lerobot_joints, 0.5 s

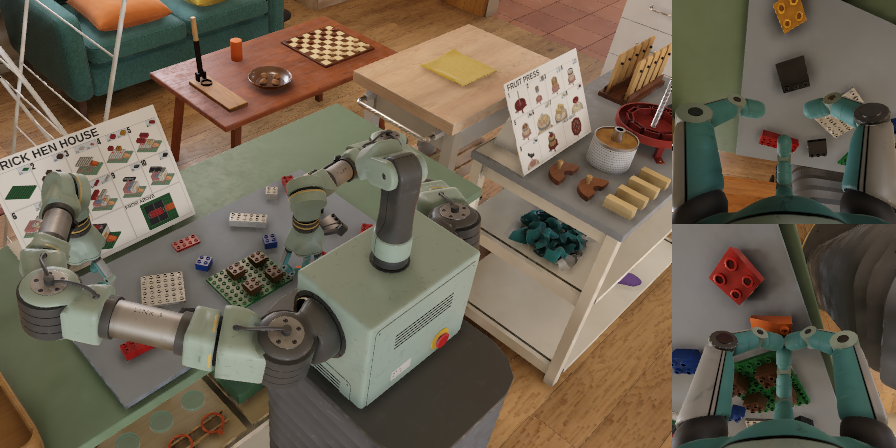R joints 81 31 -85 132 -136 117 115, 348 -101 873, 0 0 -100, -60 80 0, 4, tips 0 -9 133, 8 4 133, -10 5 133. L joints 101 45 -100 82 -117 109 -42, 559 315 952, -1 0 -100, 73 -69 0, 46, tips 0 32 132, 27 -16 133, -27 -15 132. Torso joints 316. Base. Camera -456 632 1965, 53 -54 -65, -68 -73 6
{"right_j1.pos": 80.6, "right_j2.pos": 31.1, "right_j3.pos": -85.4, "right_j4.pos": 132.2, "right_j5.pos": -135.7, "right_j6.pos": 117.1, "right_j7.pos": 114.6, "right_grip.pos": 3, "right_thumb_x.pos": 0.0, "right_thumb_y.pos": -9.1, "right_thumb_z.pos": 132.8, "right_index_x.pos": 8.4, "right_index_y.pos": 4.5, "right_index_z.pos": 132.9, "right_middle_x.pos": -9.6, "right_middle_y.pos": 5.5, "right_middle_z.pos": 132.9, "left_j1.pos": 101.2, "left_j2.pos": 45.2, "left_j3.pos": -99.6, "left_j4.pos": 82.2, "left_j5.pos": -116.9, "left_j6.pos": 108.8, "left_j7.pos": -42.1, "left_grip.pos": 33, "left_thumb_x.pos": 0.0, "left_thumb_y.pos": 31.6, "left_thumb_z.pos": 132.3, "left_index_x.pos": 26.8, "left_index_y.pos": -15.5, "left_index_z.pos": 132.9, "left_middle_x.pos": -27.2, "left_middle_y.pos": -15.2, "left_middle_z.pos": 132.5, "t1.pos": 316.3, "forward.pos": 0.0, "left.pos": 0.0, "turn_left.pos": 0.0}

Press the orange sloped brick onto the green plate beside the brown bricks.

{"right_j1.pos": 87.0, "right_j2.pos": 28.1, "right_j3.pos": -84.8, "right_j4.pos": 129.5, "right_j5.pos": -128.7, "right_j6.pos": 116.3, "right_j7.pos": 99.6, "right_grip.pos": 0, "right_thumb_x.pos": 0.0, "right_thumb_y.pos": -2.8, "right_thumb_z.pos": 128.7, "right_index_x.pos": 0.4, "right_index_y.pos": -0.5, "right_index_z.pos": 126.9, "right_middle_x.pos": -0.5, "right_middle_y.pos": 0.5, "right_middle_z.pos": 126.8, "left_j1.pos": 101.2, "left_j2.pos": 45.2, "left_j3.pos": -99.6, "left_j4.pos": 82.2, "left_j5.pos": -116.9, "left_j6.pos": 108.8, "left_j7.pos": -42.1, "left_grip.pos": 33, "left_thumb_x.pos": 0.0, "left_thumb_y.pos": 31.6, "left_thumb_z.pos": 133.1, "left_index_x.pos": 26.9, "left_index_y.pos": -15.6, "left_index_z.pos": 132.8, "left_middle_x.pos": -26.8, "left_middle_y.pos": -15.9, "left_middle_z.pos": 133.3, "t1.pos": 316.3, "forward.pos": 0.0, "left.pos": 0.0, "turn_left.pos": 0.0}
